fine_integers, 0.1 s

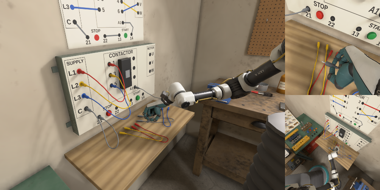R 449 -472 73, 26 27 -93, 70 -71 -1, 0, tips 18 39 105, 18 60 107, 7 45 63, -10 43 56, -22 42 51. Base. Camera 598 222 549, -14 -90 -41, -99 16 -2
44862,-47211,7306,-27190,-11107,-5277,0,1844,3855,10523,1816,6037,10652,662,4519,6281,-1013,4317,5585,-2212,4214,5104,0,0,0

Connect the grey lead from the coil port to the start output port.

43422,-45997,10301,-27922,-8716,-5780,0,1947,5147,9726,2025,4831,10011,664,4444,6247,-1023,4343,5562,-2176,4219,5116,-4,1,0
